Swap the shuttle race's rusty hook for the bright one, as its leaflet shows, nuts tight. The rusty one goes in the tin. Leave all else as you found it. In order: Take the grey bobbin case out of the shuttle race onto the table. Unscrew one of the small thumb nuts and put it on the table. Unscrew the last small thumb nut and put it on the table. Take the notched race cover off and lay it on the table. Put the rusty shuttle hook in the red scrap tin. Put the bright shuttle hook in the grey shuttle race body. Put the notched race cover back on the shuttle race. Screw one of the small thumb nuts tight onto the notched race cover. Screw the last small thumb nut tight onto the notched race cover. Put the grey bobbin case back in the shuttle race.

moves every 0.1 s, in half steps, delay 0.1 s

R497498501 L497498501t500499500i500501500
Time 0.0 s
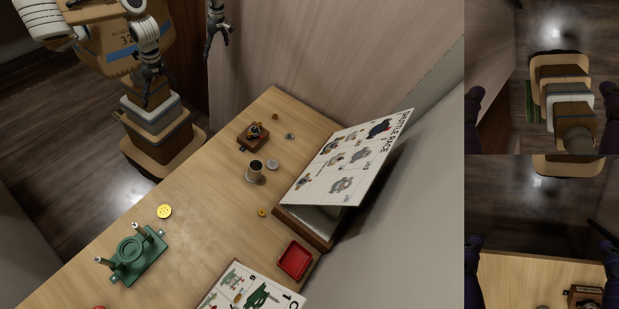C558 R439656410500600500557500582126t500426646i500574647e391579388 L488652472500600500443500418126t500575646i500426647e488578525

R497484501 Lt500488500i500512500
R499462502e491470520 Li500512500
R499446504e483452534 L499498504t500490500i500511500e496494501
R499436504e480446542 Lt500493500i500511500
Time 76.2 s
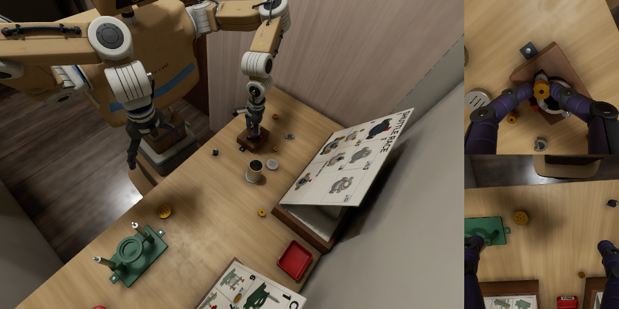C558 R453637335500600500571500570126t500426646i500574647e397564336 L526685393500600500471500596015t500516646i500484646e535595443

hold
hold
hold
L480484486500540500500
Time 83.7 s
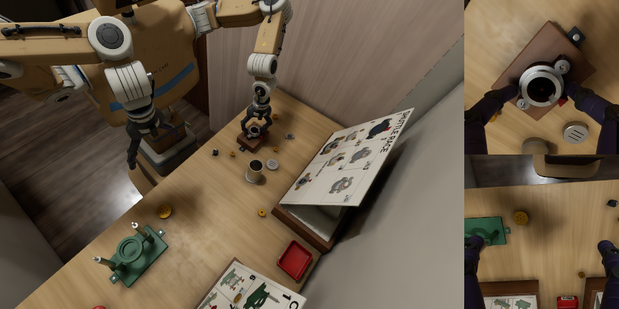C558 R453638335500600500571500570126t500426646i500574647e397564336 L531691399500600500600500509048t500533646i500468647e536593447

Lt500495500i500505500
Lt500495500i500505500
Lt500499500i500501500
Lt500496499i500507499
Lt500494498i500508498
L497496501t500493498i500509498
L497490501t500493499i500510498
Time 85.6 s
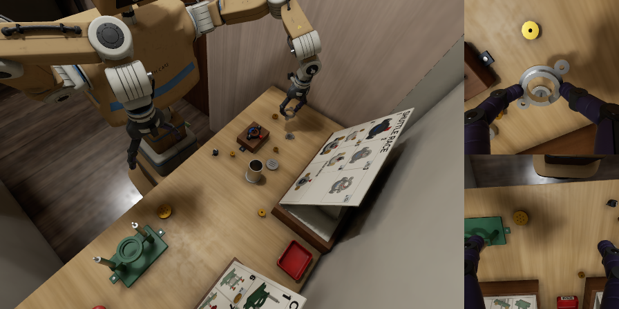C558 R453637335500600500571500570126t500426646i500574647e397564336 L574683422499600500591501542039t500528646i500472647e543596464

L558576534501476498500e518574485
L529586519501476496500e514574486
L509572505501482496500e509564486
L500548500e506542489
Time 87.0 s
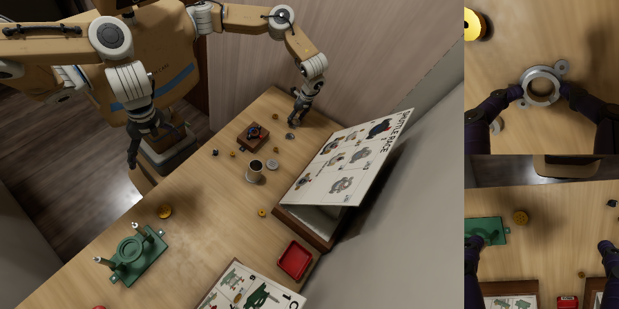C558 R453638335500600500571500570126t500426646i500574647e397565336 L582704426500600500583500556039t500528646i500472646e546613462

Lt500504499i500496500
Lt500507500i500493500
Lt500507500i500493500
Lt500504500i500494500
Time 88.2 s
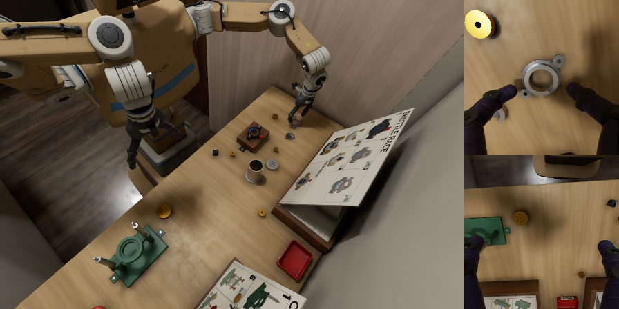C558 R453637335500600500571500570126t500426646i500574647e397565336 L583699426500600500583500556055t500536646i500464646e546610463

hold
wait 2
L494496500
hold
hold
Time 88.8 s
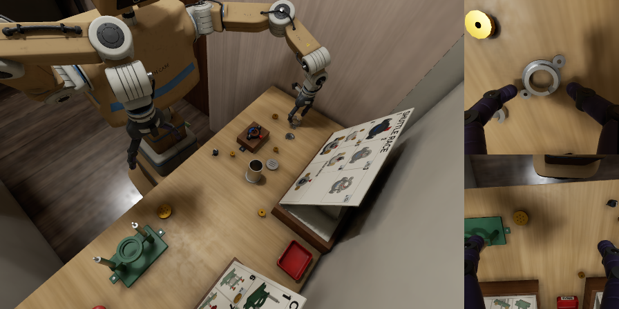C558 R453637335500600500571500570126t500426646i500574647e397565336 L582699426500600500583500556055t500536646i500464646e546610463

hold
L494464500500510500500t500488500i500512500
L485432494500518500500
L458420480500522500500t500488500i500512500
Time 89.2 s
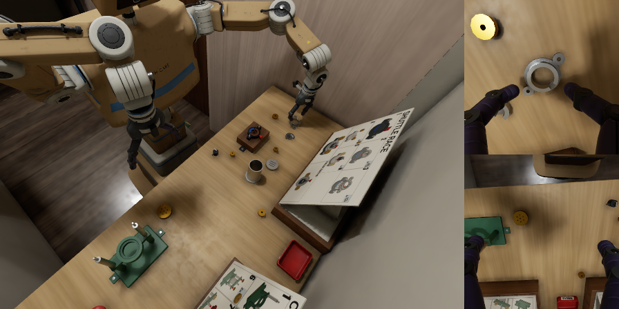C558 R453638335499600500571500570126t500426646i500574647e397565336 L582694426500600500585500552044t500530646i500470647e546608463

L431426466500522500500t500488500i500512500
L408452454500522500500t500498500i500502500e488458493
L390480445502522501500t500495498i500508498e486466480
L385496443501522503500t500499500i500501500e488482468
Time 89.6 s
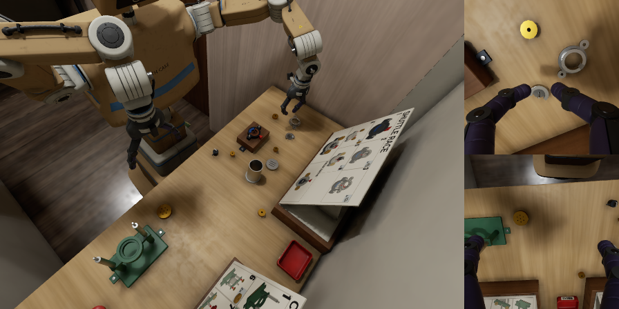C558 R453637335499600500571500570126t500426646i500574647e397564336 L563682416501600500594499535022t500519646i500481646e543596464

L385498441499522502500t500494499i500507498
L387498442499522502500t500492498i500511497
L390500445499522502500t500499500i500501500
L408506454499522502500t500498499i500504499
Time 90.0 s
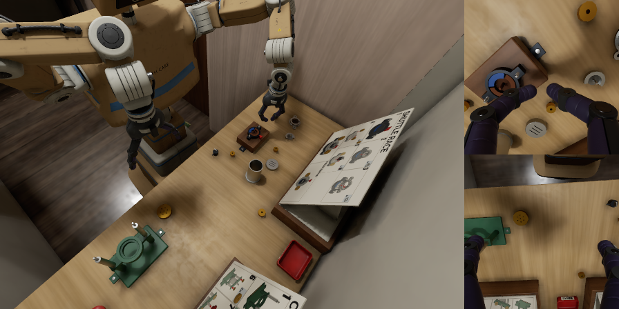C558 R453638335499600500571500570126t500426646i500574647e397564336 L540682404501600500598499519007t500512644i500489644e540595455

L432510464499520502500t500501501i500498501
L464506482501512503500t500496499i500505499
L486502497499506502500t500493497i500510496
Lt500503501i500496502
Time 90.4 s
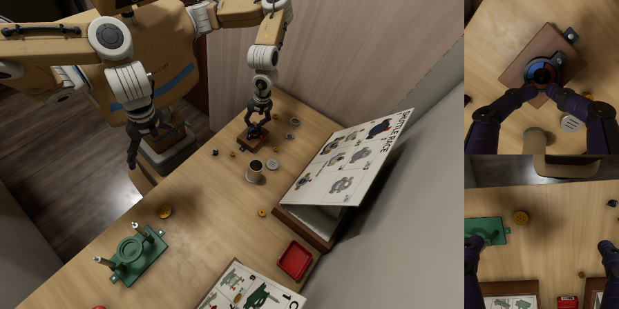C558 R453638335500600500571500570126t500426646i500574647e397564336 L531683399501600501600499510004t500511644i500490644e538595449

Li500493503
Lt500506503
L498496499
L498506499
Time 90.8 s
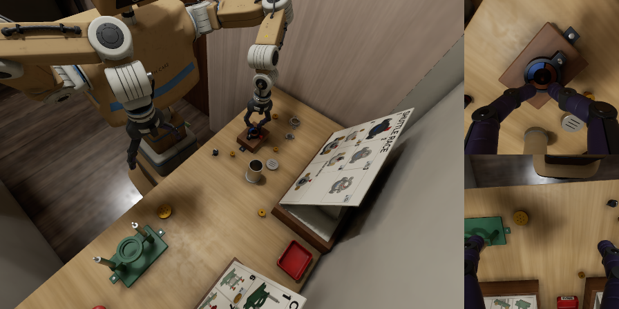C558 R453638335500600500571500570126t500426646i500574647e397564336 L531683399500600500600500509013t500515646i500486646e538595449

L499522502
L499530502
L499524502500498500500
L499516504
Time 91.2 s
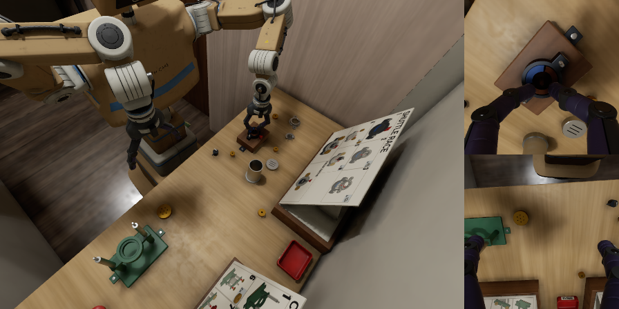C558 R453638335500600500571500570126t500426646i500574647e397564336 L531688399500600500600500509013t500515646i500486646e539598449

L497512501
L497510501
hold
hold
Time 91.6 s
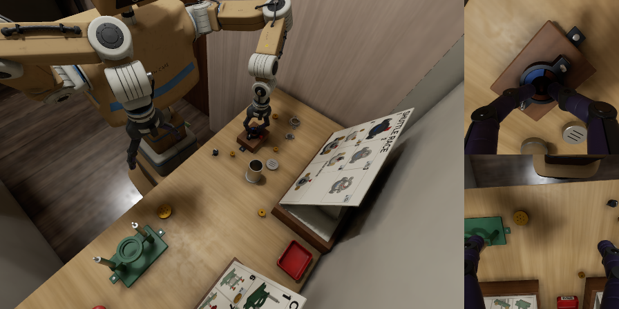C558 R453637335500600500571500570126t500426646i500574647e397564336 L531691399500600500600500510013t500515646i500486646e539600448

Lt500495500i500504500
hold
Li500504500
Lt500495500i500505500
Lt500495500i500500501
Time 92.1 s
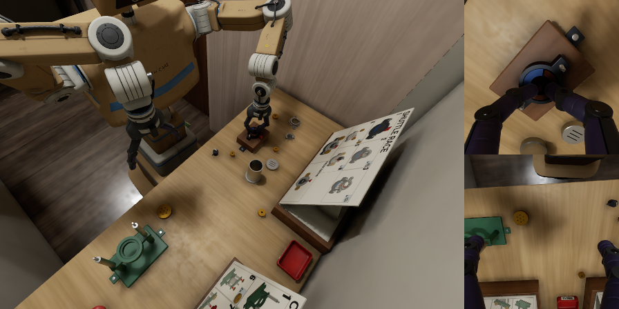C558 R453638335500600500571500570126t500426646i500574647e397564336 L532691399500600500600500510006t500511646i500489647e539600448

Lt500495500i500499500
Lt500499500i500503499
Lt500497498i500509497
Lt500493496i500515494
Lt500490495i500517492
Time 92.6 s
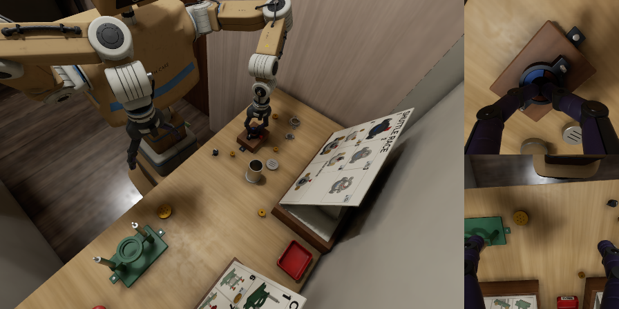C558 R453638335500600500571500570126t500426646i500574647e397564336 L531691399500600500600500510000t500508646i500491647e539600448

L497498501i500515493
L497492501i500513494
L497484501t500494498i500508497e494484498
L497470501t500496499i500506498e492478499
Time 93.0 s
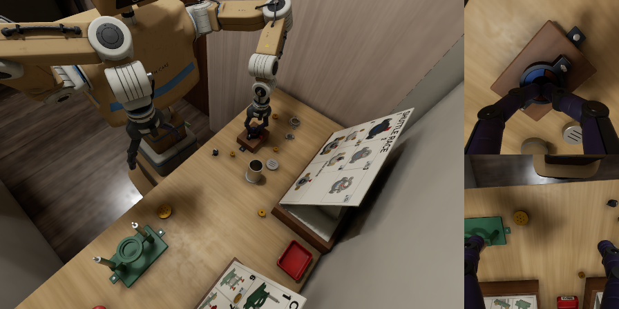C558 R453637335500600500571500570126t500426646i500574647e397564336 L531690399500600500600500510000t500508645i500491646e539599448

L497454501t500496498
L499440502i500507497
L497428501e479446505
L497432501t500495498i500508497
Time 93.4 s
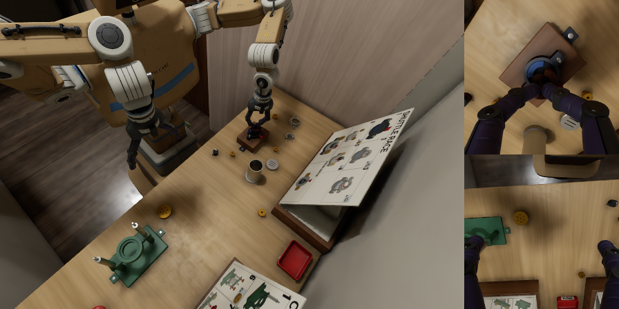C558 R453637335500600500571500570126t500426646i500574647e397564336 L531679399500600500600500510001t500508646i500491647e536591450

L497442501
L497468501i500507497
L497486501
hold
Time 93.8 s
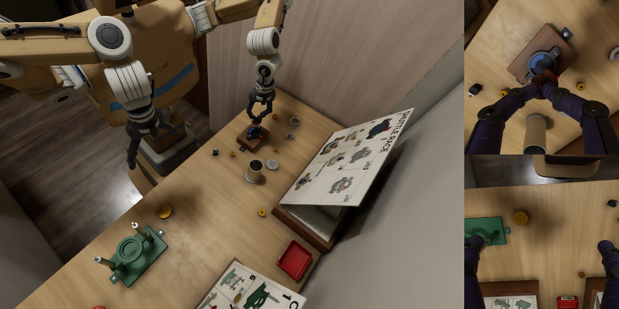C558 R453638335500600500571500570126t500426646i500574647e397564336 L531671399500600500600500510001t500508646i500491647e534586451

hold
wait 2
L499498502
L501500503
hold
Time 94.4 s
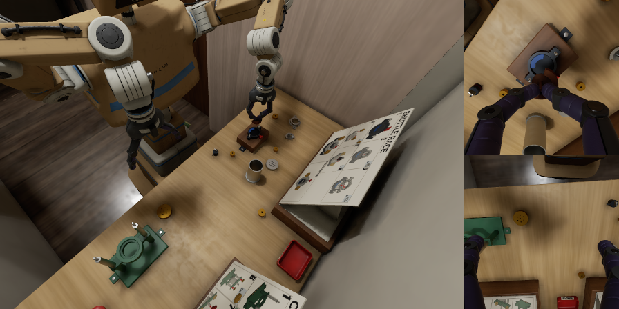C558 R453638335500600500571500570126t500426646i500574647e397564336 L531671399500600500600500510001t500508646i500491647e535586451

hold
hold
B502499497
B507494488
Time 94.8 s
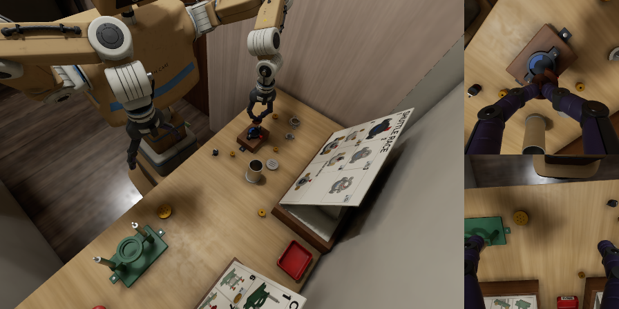C558 R453637335500600500571500570126t500426646i500574647e397564336 L532671399500600500600500510001t500508646i500491647e535586451

B513488475
B518483461
B524478449
B529473441
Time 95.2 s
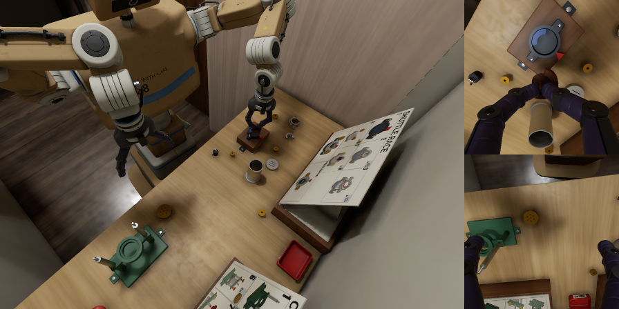C558 R444638324500600500577500563126t500426646i500574647e386564328 L529671380500600500600500501001t500508646i500491647e536586427

L497496501 B533469433
B535466427
B536465424
B536465424
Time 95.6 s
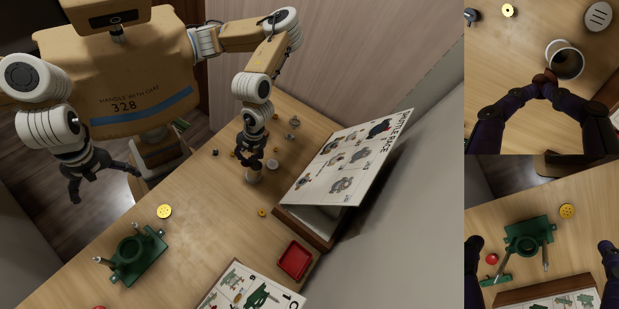C558 R421638302500600500589500546126t500426646i500574647e364564318 L515671339500600500598500480001t500508646i500491647e532586382

B534466428
B532469433
B530472439
B524477450
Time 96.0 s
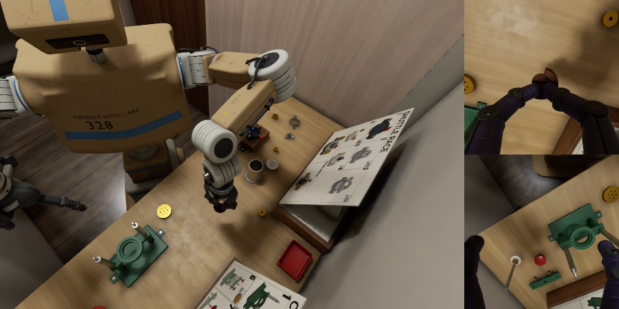C558 R396637286500600500596500529126t500426646i500574647e347564313 L495671305500600500593500462001t500508646i500491647e523586350

B519483461
B513489474
B506494488
hold
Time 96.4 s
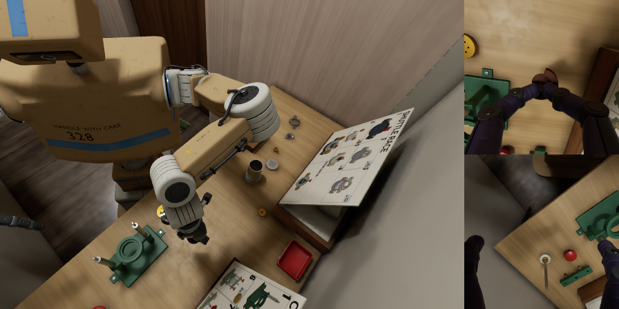C558 R378638278500600500599500517126t500426646i500574647e333564311 L479671285500600500587500451001t500508646i500491647e512586327

hold
hold
hold
hold
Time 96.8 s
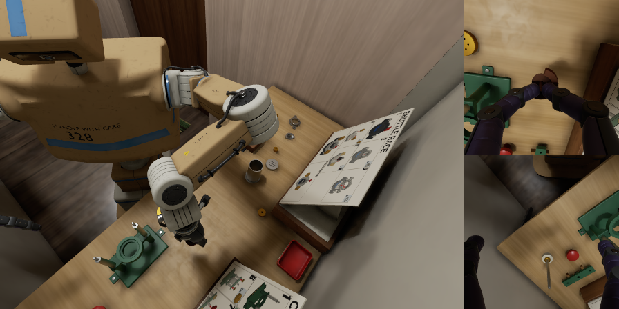C558 R378637278500600500599500516126t500426646i500574647e332564311 L479671285500600500587500451001t500508646i500491647e512586326

hold
hold
L518472502497474497500t500496498i500508496e495476513
L542450501494448493500e499462525
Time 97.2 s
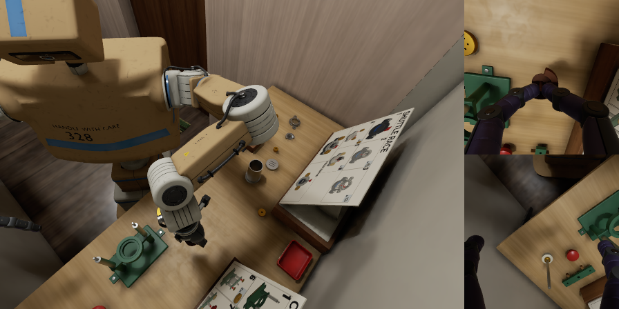C558 R378638278500600500599500516126t500426646i500574647e333564311 L481669285501600499591499458000t500508646i500491647e512584327

L575458500492440493500i500509496e515470533
L608476497492438493500t500494498i500510496e530486534
L624490494492440493500t500495498i500508496
L630496494489438494500i500507497
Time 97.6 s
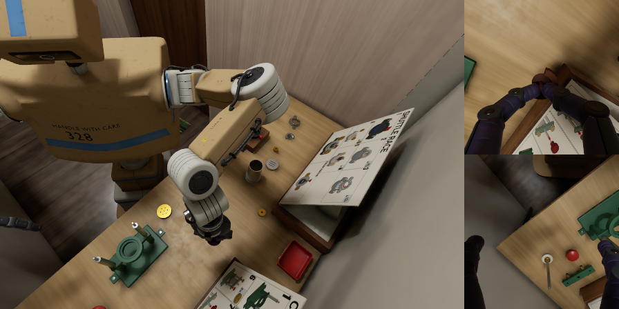C558 R378638278500600500599500516126t500426646i500574647e333564311 L499663284506600496600494497000t500508646i500491646e516580334

L627498496488438493500i500509496
L629498496488438493500t500494497i500511495
L627496496488438493500t500493497i500512495
L625498495485440494500t500492497i500514494e520518509
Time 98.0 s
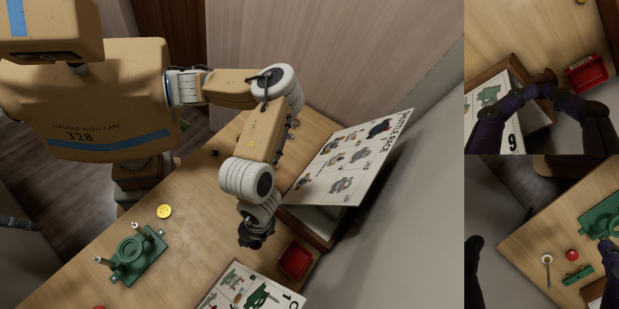C558 R378637278500600500599500516126t500426646i500574647e333564311 L531664282513599492587493548000t500508645i500491646e527585341

L622508493483442494500t500491496i500515493e520526503
L617524496485444494500t500490496i500515493
L586558497491464497500
L556588499
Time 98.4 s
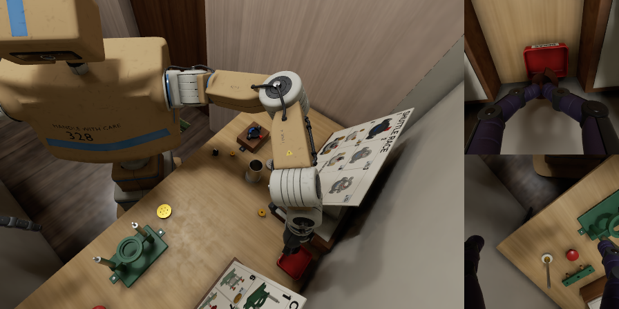C558 R378637278500600500599500516126t500426646i500574647e333564311 L555671280519598489563497577000t500508646i500492646e532592341

L526586499e519564490
L508570501
L499536502
L497508501
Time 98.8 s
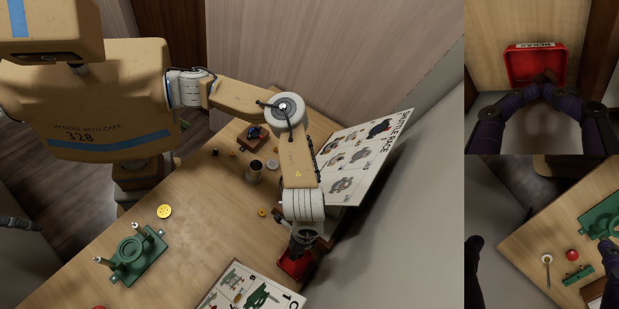C558 R378637278500600500599500516126t500426646i500574647e332564311 L559686280519597488563497578000t500508646i500492646e535602340

Lt500492496i500513494
Lt500495498i500508497
Lt500496498i500507497
hold
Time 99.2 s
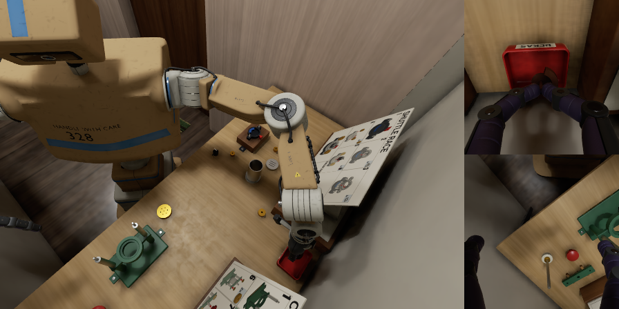C558 R378637278500600500599500516126t500426646i500574647e333564311 L559686280520597488563497578000t500508646i500491647e535602340

L495496502
hold
hold
hold
L502532490e494530481
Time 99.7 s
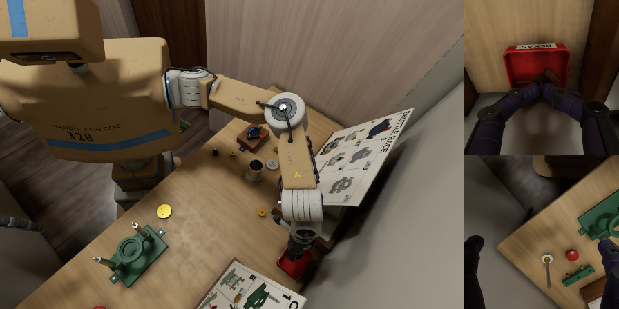C558 R378638278500600500599500516126t500426646i500574647e333564311 L558686280520597488563497577000t500508646i500491646e535602340

L504566482e492558469
L504564489e494552476
L501544498t500494498i500510496e498534489
L497526501t500493497i500511495
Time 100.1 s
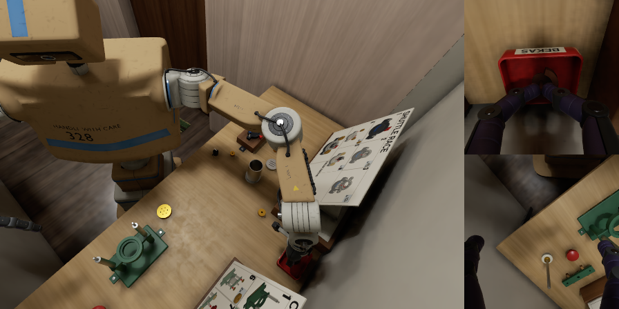C558 R378638278500600500599500516126t500426646i500574647e333564311 L560698277519597488563497577000t500508646i500491646e534612336

L497514503t500496498i500507497
hold
hold
hold
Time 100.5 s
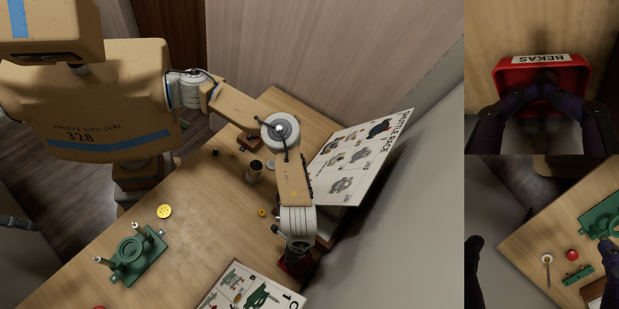C558 R378637278500600500599500516126t500426646i500574647e333565311 L559701277520597488563497577000t500508646i500491646e534613335

Lt500497499i500505498
Lt500499499i500502499
Lt500501500i500499500
Lt500503500i500497500
